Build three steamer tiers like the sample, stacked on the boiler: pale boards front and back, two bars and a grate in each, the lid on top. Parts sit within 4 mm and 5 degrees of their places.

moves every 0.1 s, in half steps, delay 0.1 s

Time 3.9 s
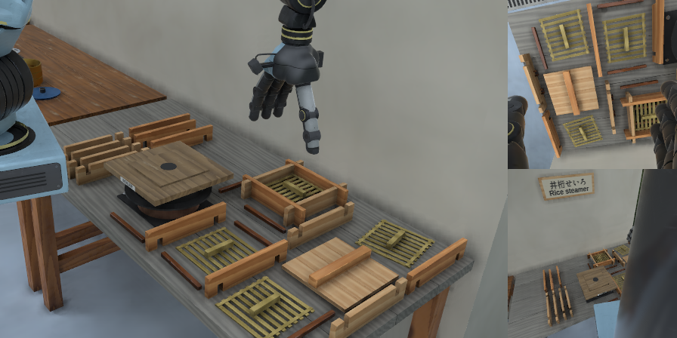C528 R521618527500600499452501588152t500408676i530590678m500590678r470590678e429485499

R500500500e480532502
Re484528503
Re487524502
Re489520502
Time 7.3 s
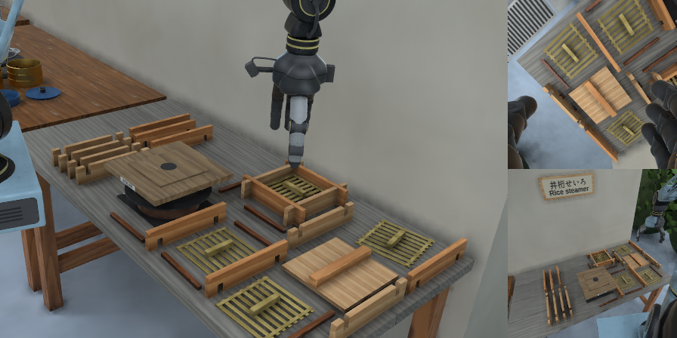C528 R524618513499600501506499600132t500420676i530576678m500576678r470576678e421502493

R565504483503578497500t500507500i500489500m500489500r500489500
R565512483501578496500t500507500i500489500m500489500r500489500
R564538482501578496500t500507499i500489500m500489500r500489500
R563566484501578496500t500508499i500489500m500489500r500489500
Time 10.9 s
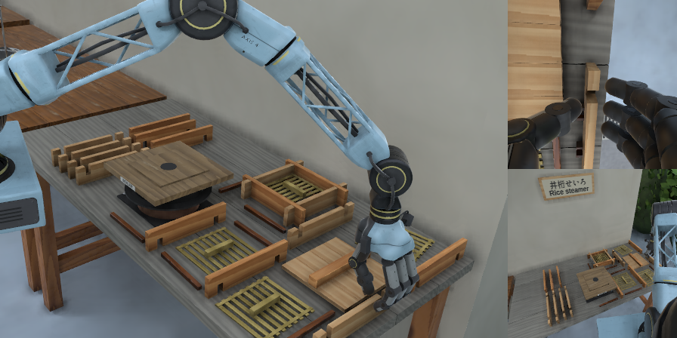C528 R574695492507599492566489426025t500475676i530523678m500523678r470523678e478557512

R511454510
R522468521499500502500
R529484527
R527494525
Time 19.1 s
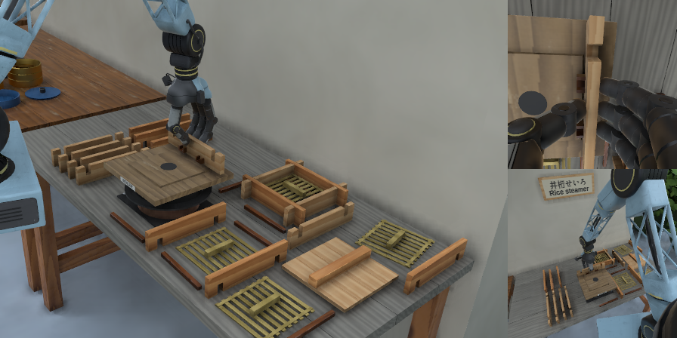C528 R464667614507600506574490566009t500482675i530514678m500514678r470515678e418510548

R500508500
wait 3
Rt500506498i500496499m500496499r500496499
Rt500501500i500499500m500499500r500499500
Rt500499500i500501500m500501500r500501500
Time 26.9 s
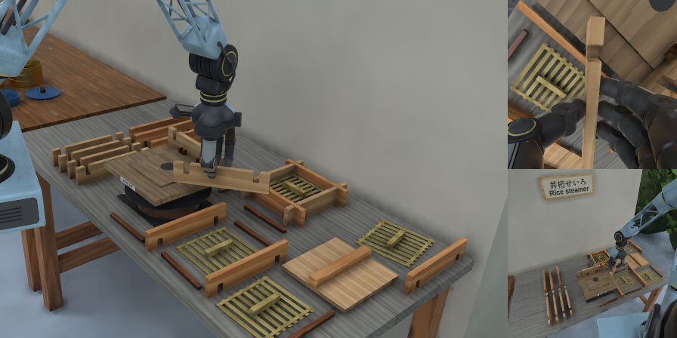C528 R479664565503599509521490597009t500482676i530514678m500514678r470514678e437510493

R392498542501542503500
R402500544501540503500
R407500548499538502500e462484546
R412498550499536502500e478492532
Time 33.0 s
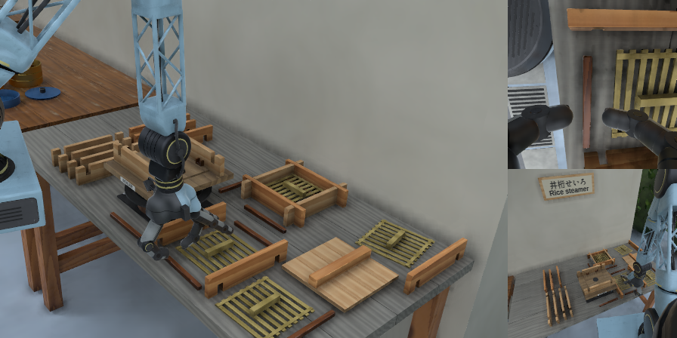C528 R465699526509599506578489562030t500467657i530625657m500521660r470625657e443516518

Rt500505500
Rt500506500
Rt500505500
Rt500505500
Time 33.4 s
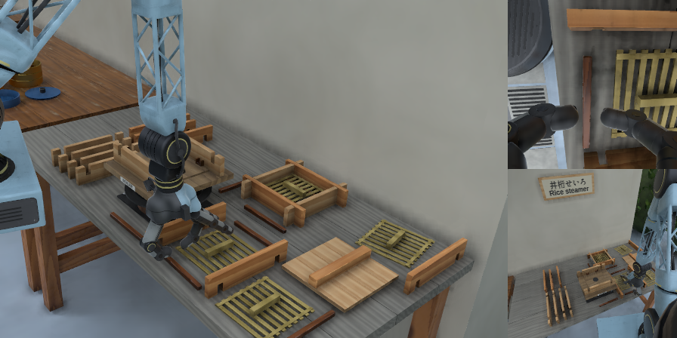C528 R465699526509599506578489562023t500473658i530625657m500519660r470625657e443516518

R500502500t500501500
R498508499t500501499i500499501m500497499r500499501
R499514497500498500500t500501500i500499500m500500501r500499500
R499522496m500499500
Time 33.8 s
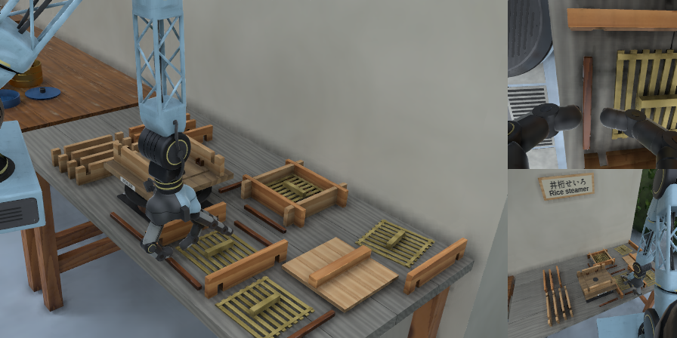C528 R464700526509599506578489562018t500476657i530625657m500518660r470625657e444517519

R500526494500498500500t500503499i500499501m500497498r500499501
R499530496499498502500t500502500i500505496m500501500r500505496
R499528496500498500500i500505496r500505496
R499526496500498500500
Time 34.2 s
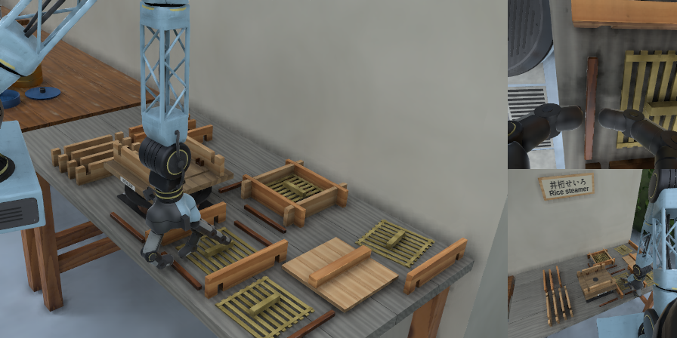C528 R464705525508599506577490563015t500478657i530621660m500517659r470622660e449521521

R500522500r500501499
R501516503
R500510500
hold
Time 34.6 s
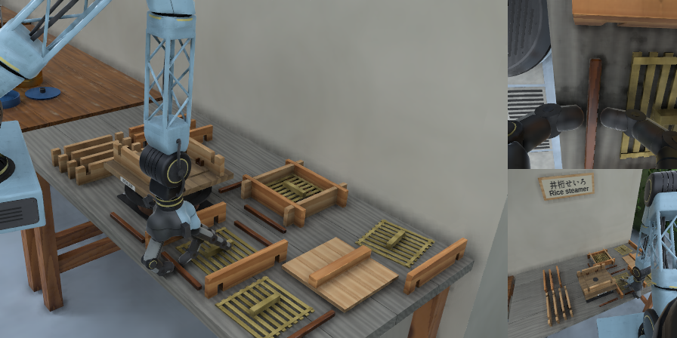C528 R464710525508599506576490564017t500478658i530625657m500519660r470625657e453526524

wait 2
Rt500502500m500498500
Rt500505500m500495500
hold
Rt500504500m500495500
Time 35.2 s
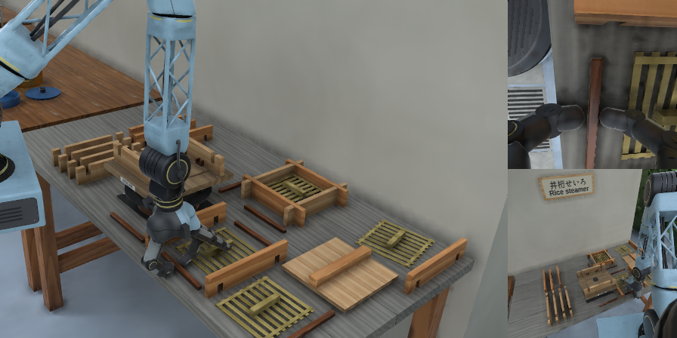C528 R464710525508599506576490564014t500480658i530625657m500517660r470625657e453526525

Rt500504500m500495500
Rm500499500
Rt500500499i500499501m500498498r500499501
Rt500501498i500496504m500495497r500496504
R500500500i500493506r500493506
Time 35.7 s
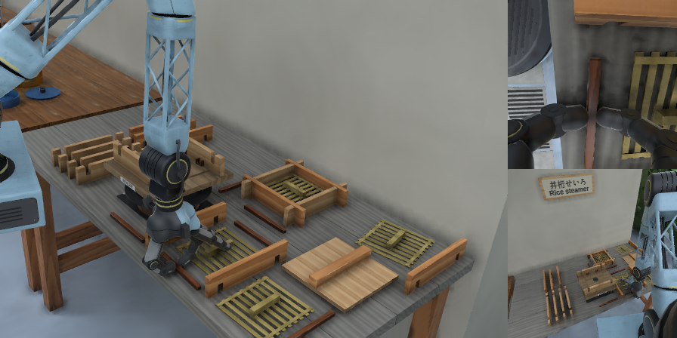C528 R464710525508599506576490564007t500483658i530625657m500514660r470624657e453526525

R500488500t500502499i500492507m500495498r500492507
R500470500i500494505m500496499r500494505
R502440501t500503499i500496503r500496503
R502416501i500495503m500495498r500496503
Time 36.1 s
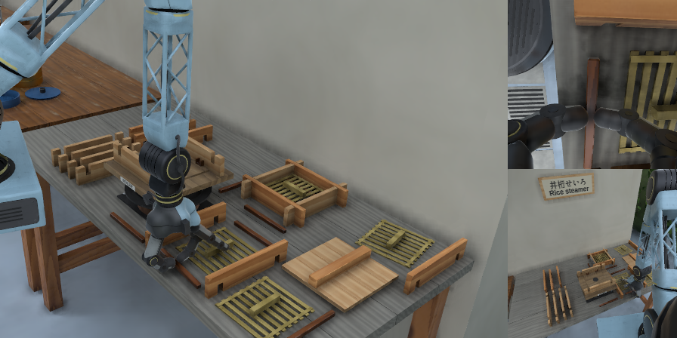C528 R464708525508599506576490564005t500483657i530616665m500512659r470616665e451524523

R502408501t500504498i500495504r500495503
R500414500i500494504r500496503
R500418506502504501500i500492505r500495503
R500408525501518503500i500495503r500494504
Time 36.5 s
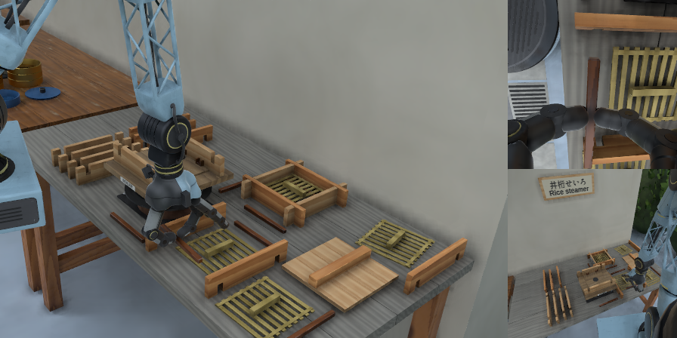C528 R465688525509599506576490564005t500484657i530609669m500512660r470610669e435509508

R499398551499534502500i500496502r500497502
R497398582499550504500i500496502r500496502
R493406599499562504500
R493430597501564504500i500496502r500498501
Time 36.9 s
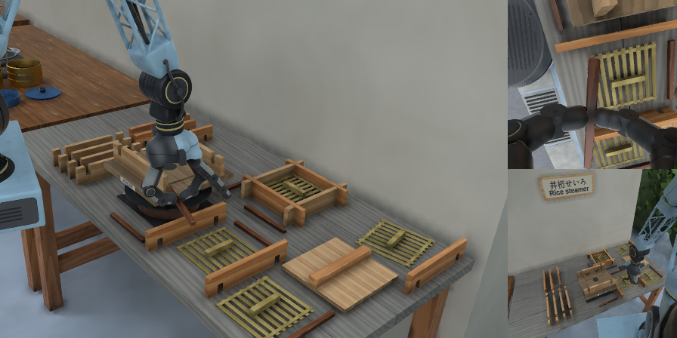C528 R464668536509600503591491541005t500484657i530603673m500512660r470605672e415498504

R493456591501558504500i500496502r500497502
R495474585501554504500
R497486588501556504500i500497501r500497501
R495494592501558503500i500497501r500499500
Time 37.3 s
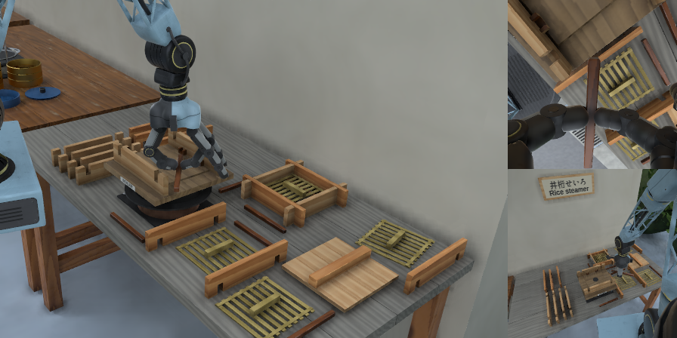C528 R463659554507600499600493500005t500484657i530599675m500512660r470602674e406496513

R496500596499562502500e524516553
R493502604501568504500i500497501r500497501
R494504608501570503500
R493512604503568503500
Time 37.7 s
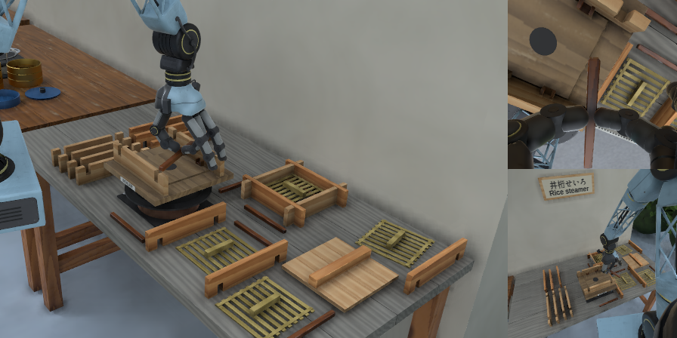C528 R462659572505600496592494461005t500484657i530596676m500512660r470600674e409499524

R495518587501558503500r500496501
R497524556502538501500
R500522530502518501500
R499514508
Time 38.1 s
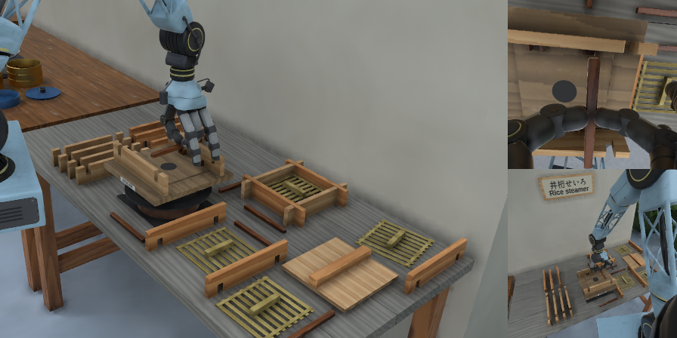C528 R461663590501600495568495427005t500484657i530594676m500512660r470594676e414504537

R501504503503502499500
hold
hold
R498506499498500499500
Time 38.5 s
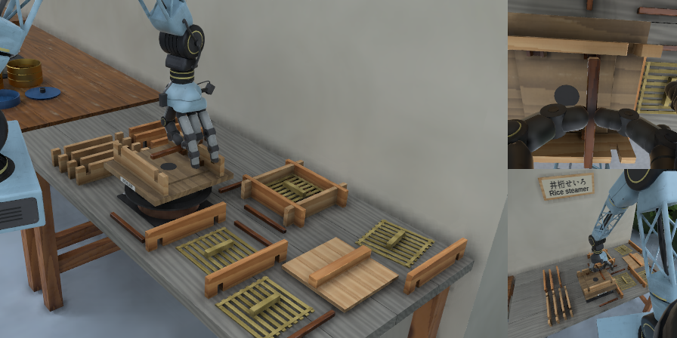C528 R461664591502600496567496426005t500484657i530594676m500512660r470594676e415505538

R498512499
R498518499
R501520498
R501526498
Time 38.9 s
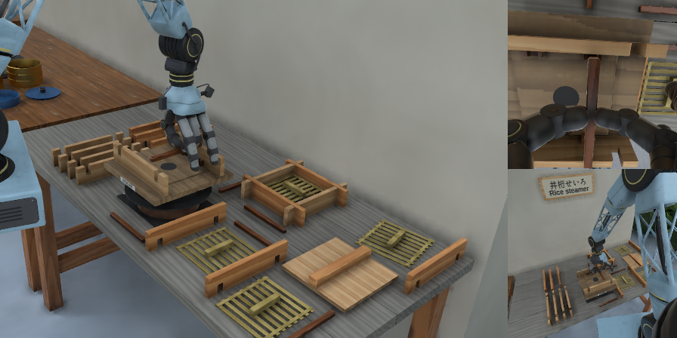C528 R461667591502600495567495426005t500484657i530594676m500512660r470594676e415505540

R500532500498500499500
R500534500
R500530500
R500524500
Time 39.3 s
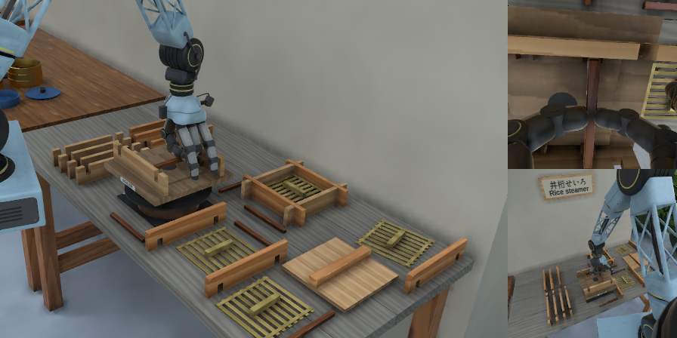C528 R461673591502600494567494426005t500484657i530594676m500512660r470594676e418508544

R499522497
R500518500
R500512500
hold
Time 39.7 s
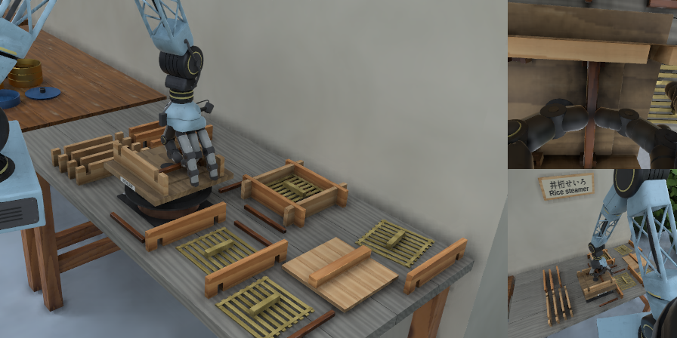C528 R461677591502600494567494426005t500484657i530594676m500512660r470594676e421511547

hold
hold
Rt500502499m500497499
Rt500500501m500499500
Rt500499500m500501500
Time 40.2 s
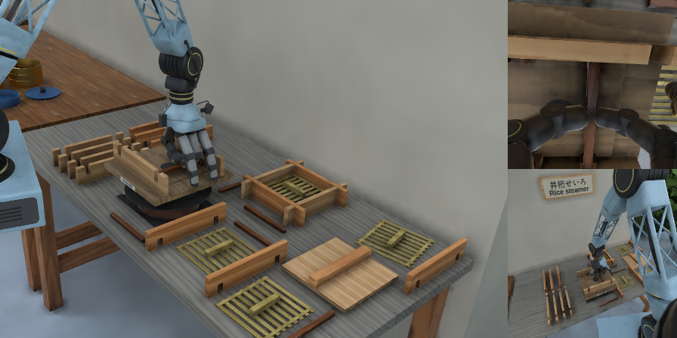C528 R461678591502600494567494426005t500484657i530594676m500512660r470594676e421511547

hold
Rt500498500m500502500
Rt500495500i500514493m500506500r500513494
Ri500517491m500506500r500520489
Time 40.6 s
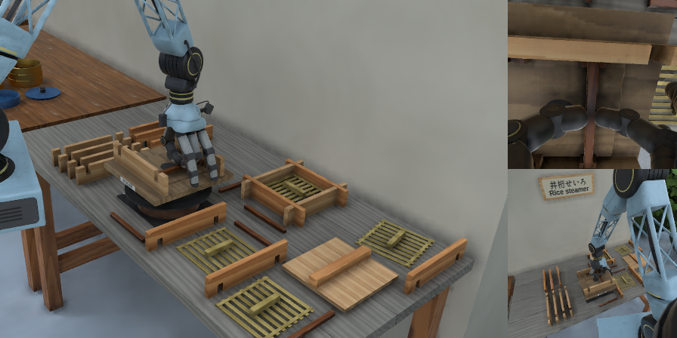C528 R461678591502600494567494426006t500483658i530594676m500513660r470594676e421511547

Rt500497500i500517490m500505500r500517490
Ri500516489r500516489
Ri500514490r500511492
R504492495i500511492r500509494
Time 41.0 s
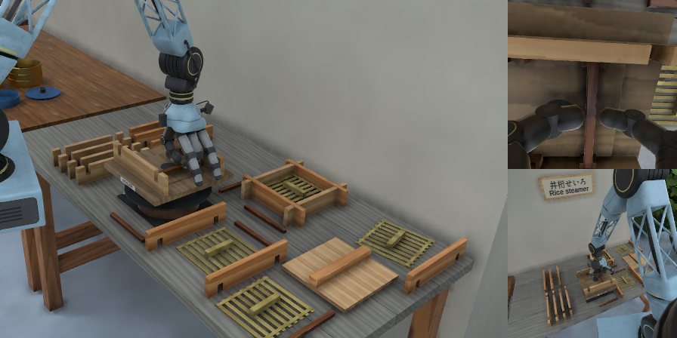C528 R461678591502600494567494426016t500479658i530611667m500518660r470612667e421511547

R512478485i500506495r500506495
R529470459r500504497e505484455
R553476428e517486440
R575488401i500502498r500504496
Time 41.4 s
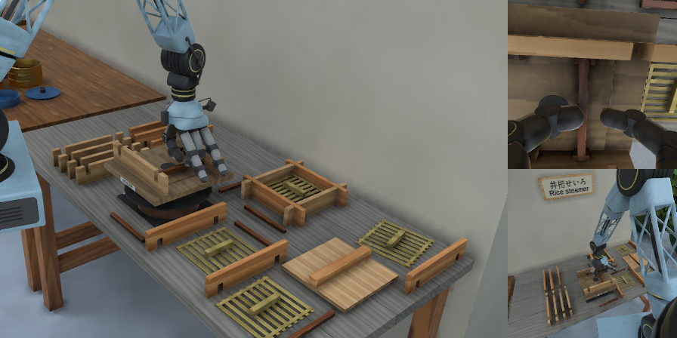C528 R462675589502600494567494426016t500479658i530623658m500519660r470623659e421509543

R584496390502502501500r500502498
R587498386
R587498385r500503498
R587498385500500500500
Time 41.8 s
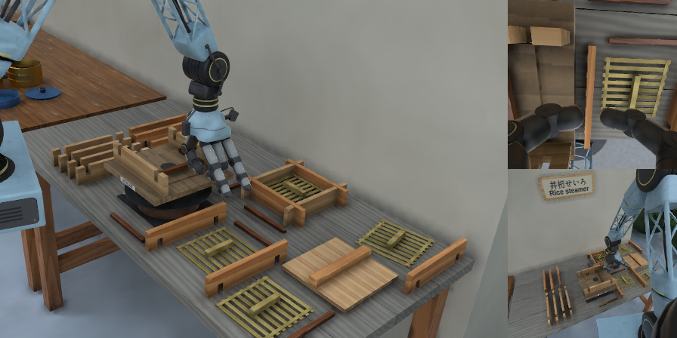C528 R479673566502600495566495425017t500479658i530623659m500519660r470623659e427508530

R586500384r500502498
R587500385e540512436
R587500386
R587500385501500498500
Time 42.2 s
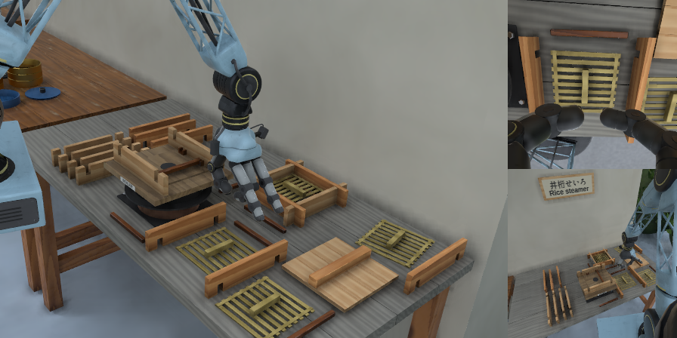C528 R497673542501600496567496426017t500479658i530623659m500519660r470625656e435510517

R586500384
R586506384
R587516385
R587544386e561552435
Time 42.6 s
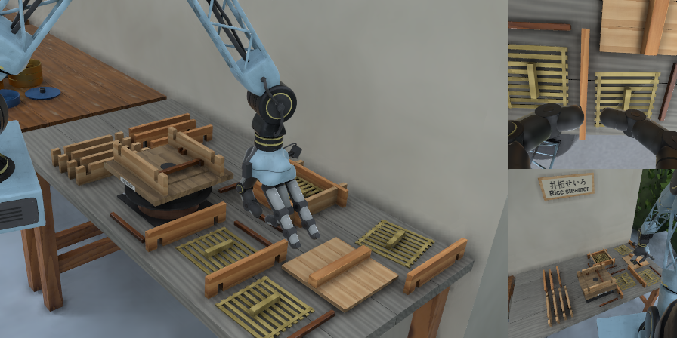C528 R515673519501600496567496426017t500479658i530623659m500519660r470625656e443514504

R587574385
R585598386501500498500
R580604393
R562588414
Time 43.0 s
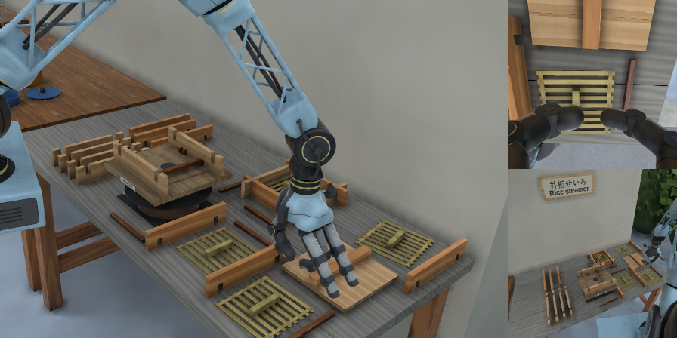C528 R532686495500600497567497426017t500479658i530623659m500519660r470625656e458528490

R541558444
R519528475
hold
R500502500
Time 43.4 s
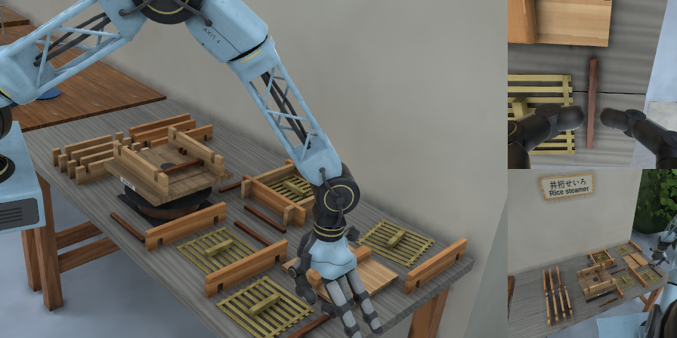C528 R542699482501600497567497426017t500479658i530623659m500519660r470625656e467541483

hold
hold
R496514499501502498500i500502498m500499500
R493530495t500502499i500500499m500496498r500496503
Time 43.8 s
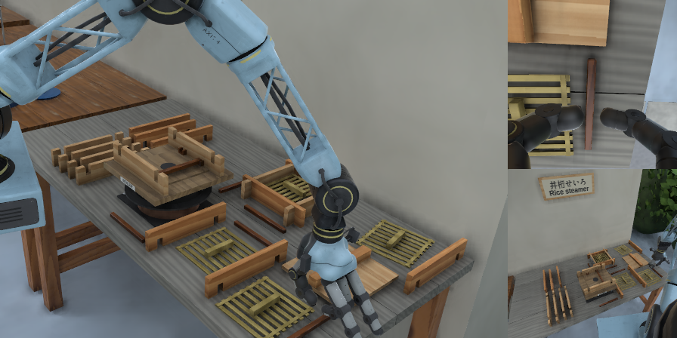C528 R542699482502600497567496426017t500479658i530623659m500519660r470625656e467541483

R491542495500502500500t500501500i500502498m500499500r500499500
R493544495t500501500m500498500r500499500
R496534499t500503499i500501499m500497499r500497503
R498526499t500500501i500504496m500499500r500502499
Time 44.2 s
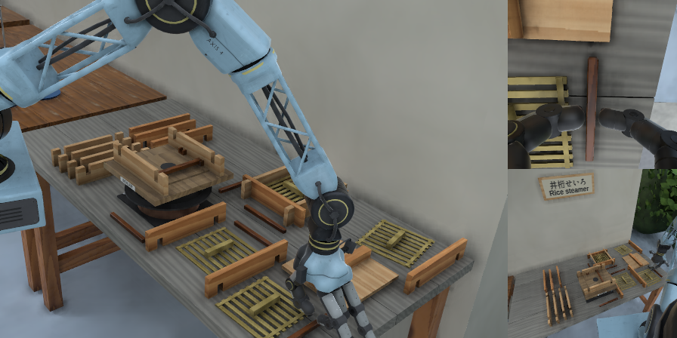C528 R541707481502600497566496425014t500480657i530621661m500517660r470623658e470545483

R500512500t500501500i500505496m500501500
Ri500505496m500502501
Ri500505496
Ri500501499
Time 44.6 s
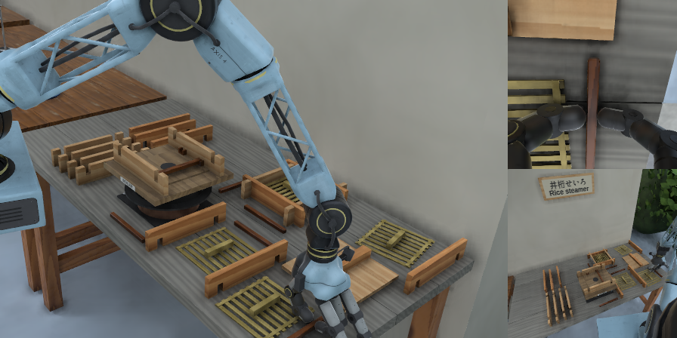C528 R540710481502600497566496425012t500480658i530623658m500516659r470625657e472547483

Rt500502500m500499500
Rt500505500m500495500
hold
Rt500504500m500495500
Rt500499500m500499499
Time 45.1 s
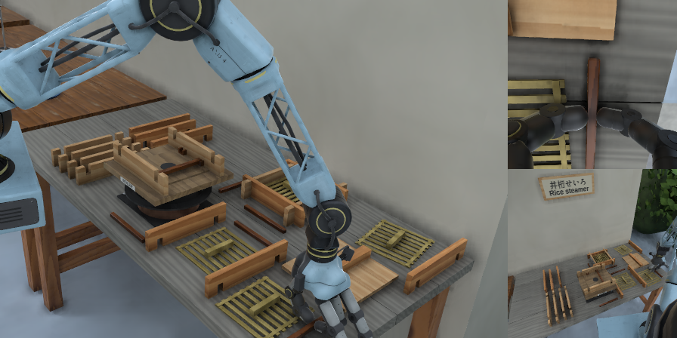C528 R540710481502600497566496425007t500484658i530624657m500514660r470625657e472547483

Rt500501498i500497502m500496497r500496503
R500498500i500494505r500493506
R499486502t500503498i500493506m500495498r500493506
R495468507i500492506m500497499r500492506e484476498
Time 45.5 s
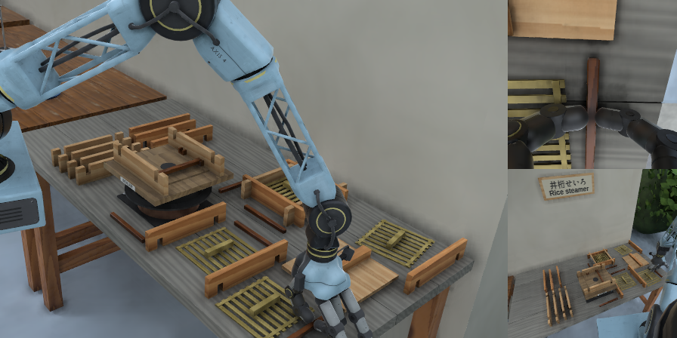C528 R540710481502600497566496425005t500484657i530621660m500513659r470621660e472547483

R479434529t500503499i500492506m500496499r500492506e464446511
R460406554i500492506r500492506
R438388584i500492505m500495498r500492505
R425386605t500504499i500492505r500492505
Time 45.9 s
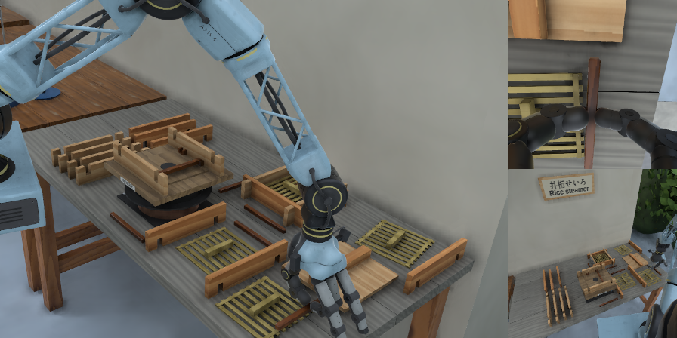C528 R536698486503600497566496425005t500484657i530613667m500512660r470612667e465537486

R417386615i500492505r500492505
R414388618i500492505r500492505e401410558
R414390618e397418551
R413398615e400430548
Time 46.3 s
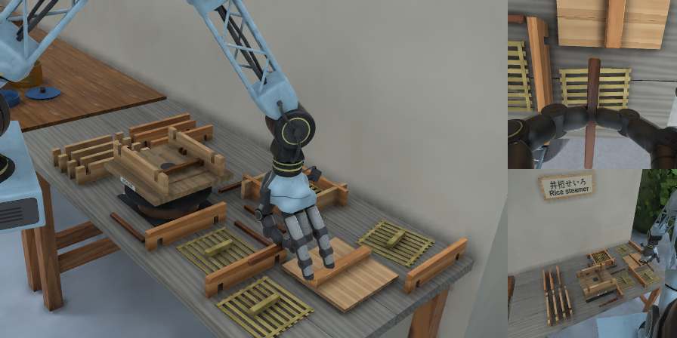C528 R522678505503600497566495425004t500484658i530604672m500512660r470604672e446517499

R414426616e416448547
R414460616e438466544
R414486616501498504500
R413496615
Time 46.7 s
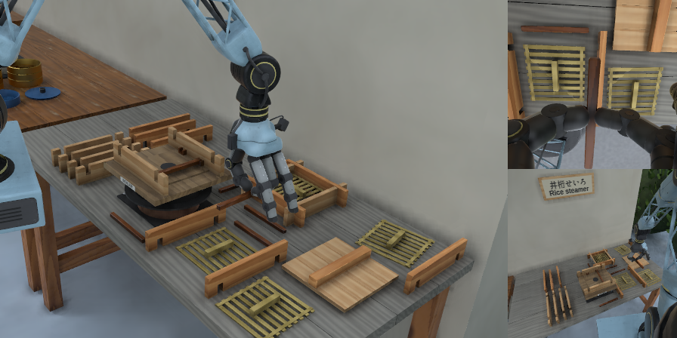C528 R505660529503600496566495425004t500484658i530599675m500512660r470599675e428505509

R413500615
R413500614
R415500614
R415500614e476496543
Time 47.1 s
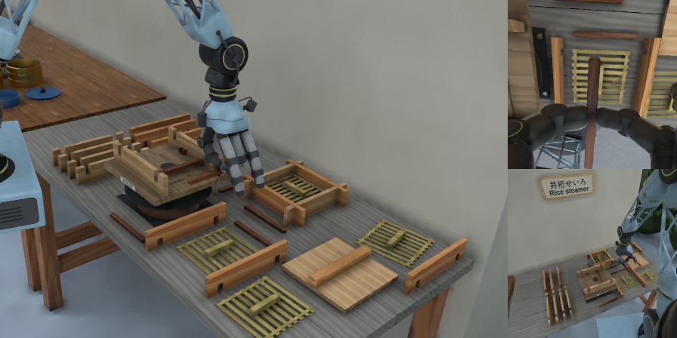C528 R485659555502600496566496425004t500484658i530599675m500512660r470599675e420502519

R413500614499500502500e481500542
R414500612
R415500614
R415502614501498503500
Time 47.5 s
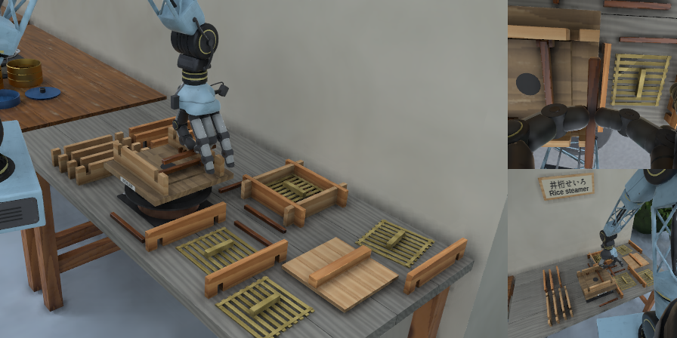C528 R470659575502600495566495425004t500485658i530599675m500512660r470599675e415502528

R420508607
R426516597
R448522571
R469526540
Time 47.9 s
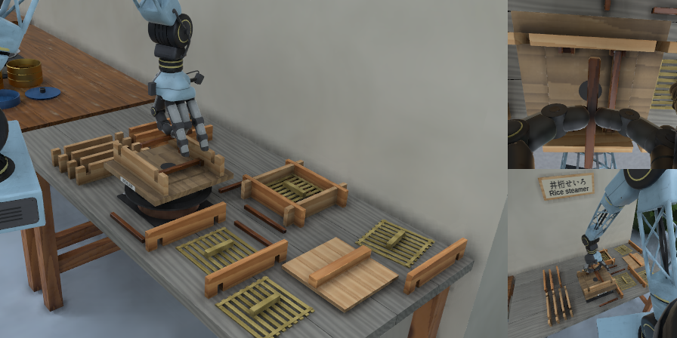C528 R453660598502600495567495426004t500485658i530599675m500512660r470599675e411504540

R489518513
hold
hold
R500498500
